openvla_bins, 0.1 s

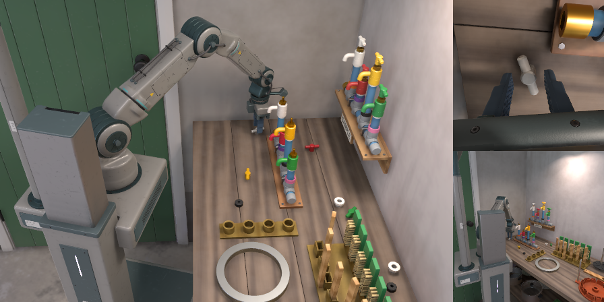R 119 -93 1825, -1 76 65, 22 63 -74, 36. Base. Camera 1898, 1 -76 -64

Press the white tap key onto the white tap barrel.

128 130 130 128 128 128 84 128 128 128
